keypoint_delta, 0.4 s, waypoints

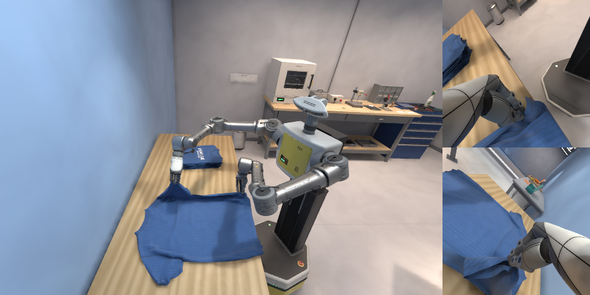R -206 780 918, -14 99 -1, 7 0 -100, 0, tips 18 46 135, 26 51 135, 7 57 137, -11 52 131. L 205 903 991, 3 91 -42, 6 -42 -91, 0, tips 17 -42 135, 26 -53 135, 9 -54 137, -11 -51 132. Base. Camera 963, 4 50 86, 100 -7 0

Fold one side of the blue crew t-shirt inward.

R500499498t505534483i493483492m499487493r500500500 L501492499500498496500502504t505464482i494518491m497513493r500500500 B500500500
